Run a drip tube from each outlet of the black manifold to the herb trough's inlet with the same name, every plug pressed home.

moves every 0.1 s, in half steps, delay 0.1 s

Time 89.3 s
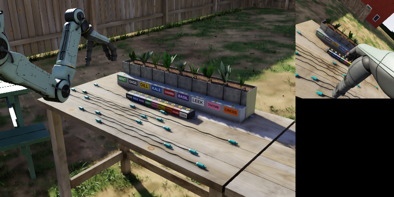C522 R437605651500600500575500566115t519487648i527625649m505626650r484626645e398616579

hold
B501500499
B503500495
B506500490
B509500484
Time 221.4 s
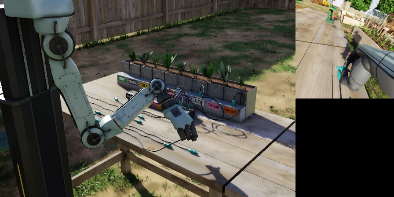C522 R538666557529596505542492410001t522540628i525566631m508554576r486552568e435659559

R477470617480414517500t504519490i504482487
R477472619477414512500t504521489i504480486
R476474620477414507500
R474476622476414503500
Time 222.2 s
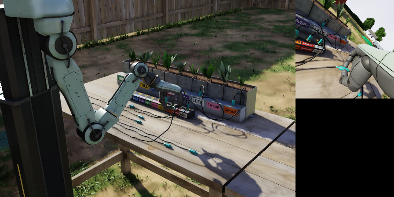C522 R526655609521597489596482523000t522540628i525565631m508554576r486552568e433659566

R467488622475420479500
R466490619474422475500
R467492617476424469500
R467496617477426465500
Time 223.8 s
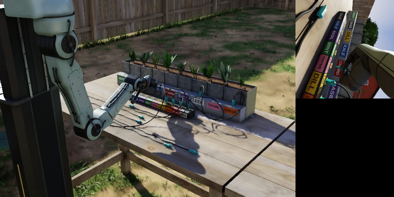C522 R515662682583549526473494596000t522540628i525565631m508554576r486552568e429659574

R500502500t503509497i502490494
Rr499500500
Rm500500501r500499501
hold
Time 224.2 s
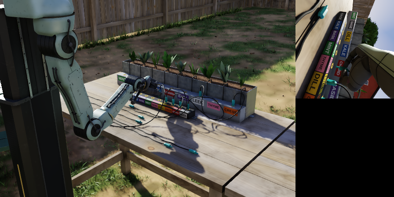C522 R515663682583549527473494596001t523540629i526565631m508554574r486552566e428659573

hold
R497510501499500489500
R496518501500500479500
R496518501500500485500t503511495i501489493
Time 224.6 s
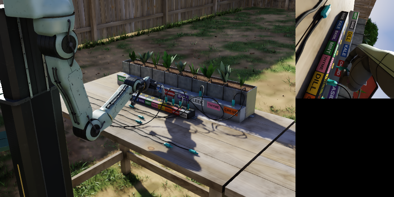C522 R514664682585545526472496596001t523540629i526565631m508554575r486552567e428659573

R498514499t503510496i501490494
R500514500
R500512500
hold
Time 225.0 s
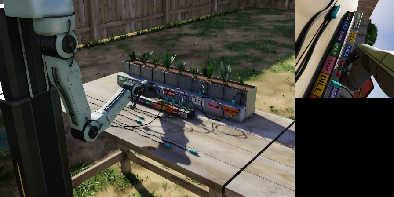C522 R514667682587541527472497596001t524540629i525565631m508554575r486552567e426660571

Rt502512495i502488493
Rt503514494i503486491
Rt503517493i503485490
Rt504521489i505481486
Rt505525486i506477483
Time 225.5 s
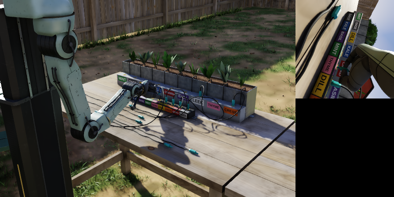C522 R514667682587541527472497596001t523540629i525565631m508554575r486552567e426660571

R500504500i506476482
R500514500t505526485
R499526502
R499536502
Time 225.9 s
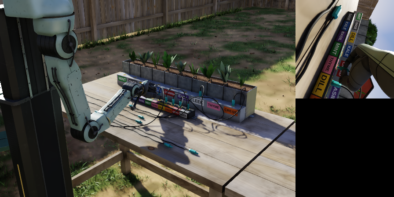C522 R514668682587541527472497596001t523540629i525565631m508554575r486552567e426660570

R498540499
R498548499497500503500t504525485i506476482
R500550500
R500546500
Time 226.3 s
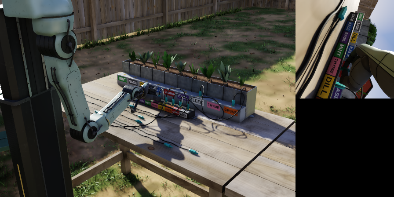C522 R514671682588540527472496596000t521541628i525566632m508554575r486552567e425660570

hold
hold
hold
R500518500t504513494i503487492
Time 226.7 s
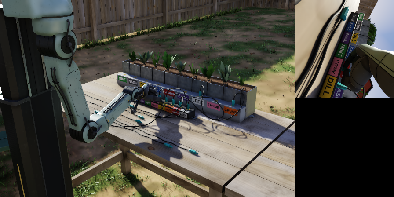C522 R514672682588540527472496596000t517541627i525566632m508554575r486552567e425660570

R500502500t501500500i500499500
R500498500t500499500i500501500
R499500497t500499500
R497498497i500501500
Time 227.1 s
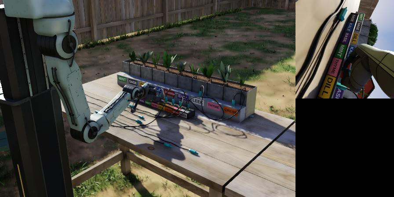C522 R514672682587542526472497596002t517540628i524567632m508554575r486552567e425660570

R494498498t500499499i500501499
R485496495t500495500i499504499m500500501r500500501
R473490491t503492501i499511499m500499506r500498506
R458476487t504490503i499512499m500499507r500497508
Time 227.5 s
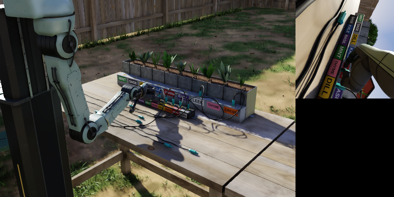C522 R511671681587542526472497596007t517536627i524571631m508554576r486552568e424660569

R445462482501500503500t504490502i499512499m500500507r500497508
R433458472503504516500t502493500m500500507r500499506
R428460462504508533500t501498499i499504500m500499506r500500504
R424474450508514553500m500499505r500500503
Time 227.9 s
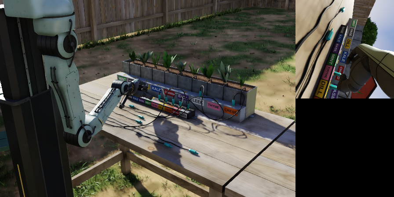C522 R498663676584549526474493596025t522525629i523584630m508553586r486548577e419661563

R423488440511518571500t501502500
R420498434512520580500
R421504433509522583500
R421506431507522582500t500501500
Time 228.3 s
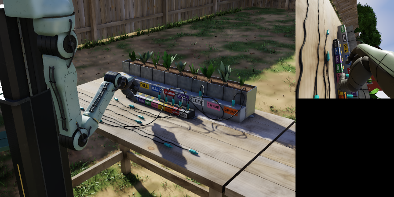C522 R479662662551583522496476597023t523527629i522585630m508552589r486548580e416662557

R421508431505520582500
R423510431502520578500
R423512431498518577500
R421514433497516575500
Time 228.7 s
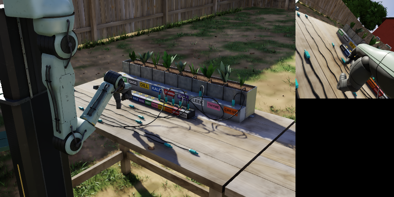C522 R459665647499598522525479595022t522527629i522585630m508552589r486548580e411662551

R424518436495514568500
R436526450494510553500
R452532468494506538500
R471532486497504522500
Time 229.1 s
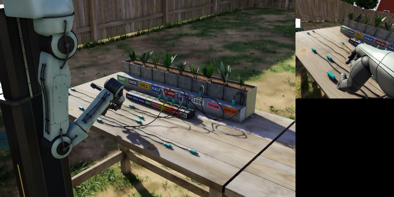C522 R442669635459589521540497592022t522527629i522585630m508552589r486548580e402661543

R486526498
R494514500
hold
hold
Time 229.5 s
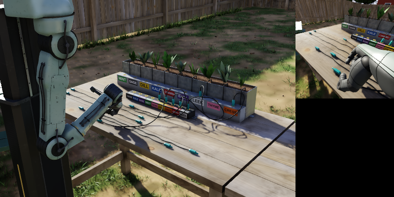C522 R439673634453586521541500591022t522527629i522585630m508552589r486548580e398660540

R482528509500488500500t500502500i500498500
R465552518500478500500t500505500i501495500
R467548517500480500500
R484532512500486500500i501495500
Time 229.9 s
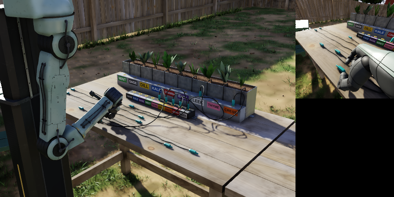C522 R434681636451586516531500595017t523530629i523582630m508552589r486548580e398660539

R494518506t500502500i501495500
R497508501i500495500
Rt500502500i500495500
Rt499503500i500495500
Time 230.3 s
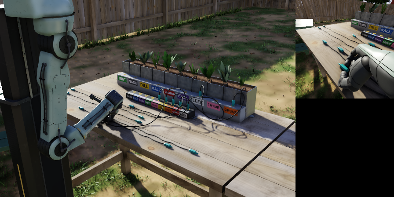C522 R432684637451586514527500596011t523534628i524576631m508552589r486548580e400660539

Rt500504500i501495500
Rt500504500i501495500
R500500500t500504500i501495500
Ri500495500
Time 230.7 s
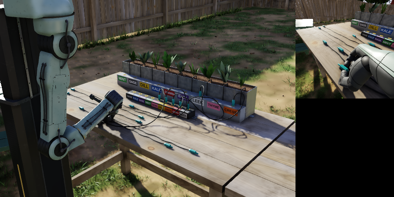C522 R432684637451586514527500596005t523537629i525571631m508552589r486548580e399660539

Rt500501499i500498498
Rt500505498i501494497m500500497r500501497
Rt501509496i502491495m500499496r500500496
hold
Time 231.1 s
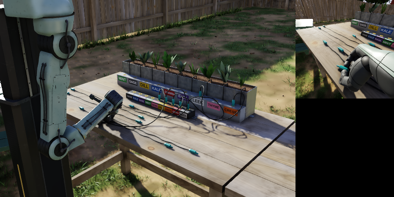C522 R432684637451586514527500596002t522539628i525567630m508552588r486549578e399660539

Rt501508497i501492496m500500496r500500497
Rt501508497i501492496m500500496r500500497
R500498500t502514494i502487493m500500496r500500497
R500494500t503518492i504483490m500500496r500501497
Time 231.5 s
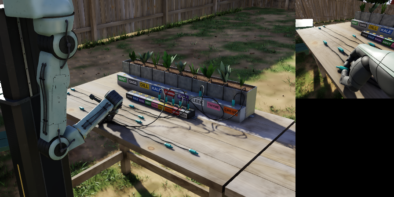C522 R432684637451586514527500596000t521540628i525567630m508552583r486548574e399660539

R502484501t503519491i504482489m500500496r500501497
R502474501i504481489m500500497r500501497
R515464500504496495500t503517492i504483490m500501497r500501497
R536454499509492486500t503513494i503487492m500501497r500501497
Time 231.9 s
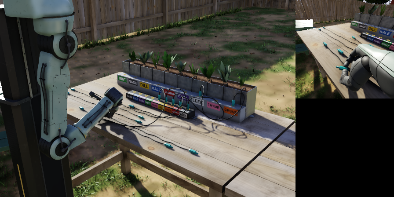C522 R433679637451586514527500596000t521541628i525566631m508552578r486550570e400660540

R563452501514486477500t502510496i502490494m500501498
R587456503519482468500m500502499r500502499
R604460504519482462500t502512494i501488493
R609462506519482462500t503514493i503486492m500501500
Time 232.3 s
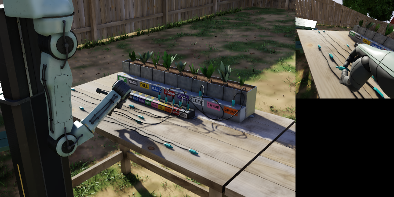C522 R450669638468592521514483598000t521541628i525566631m508554575r486552567e406661548

R611464506517484461500t503516492i503484490
R611468506515486461500t503519490i503482488
R611470508512486462500
R611470508512488462500t504521488i505480486
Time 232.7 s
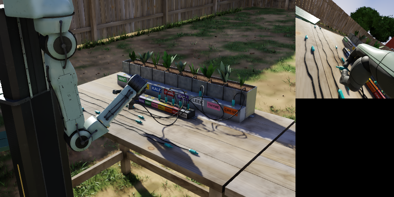C522 R476662639493595530495470595000t521541628i525566631m508554575r486552567e420661557

R613470507510490461500i504480486
R613472507510492461500
R611472506508492463500
R611474506508492463500
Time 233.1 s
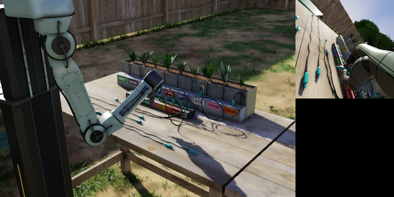C522 R502655641517591538478466591000t521541628i525566631m508554575r486552567e436659563

R613474509508494463500
R613474509506494462500
R613476507503496463500
R614476505503496463500
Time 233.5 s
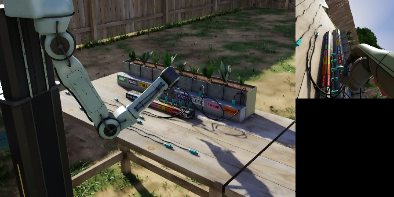C522 R529649644539581544463470588000t521541628i525566631m508554575r486552567e451654567

R614476505501496463500
R613476507501498463500
R613478507501498463500
R613480507501498465500
